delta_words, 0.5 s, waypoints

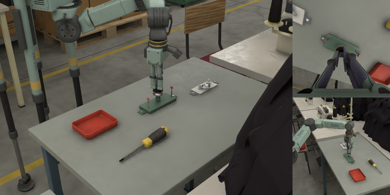R 29 634 1194, -1 100 0, -39 0 -92, 12. Base. Camera 725, -1 50 86, 100 2 0

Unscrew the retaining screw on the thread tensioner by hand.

R left 1 up 1 ccw 63 close 4 B500500500
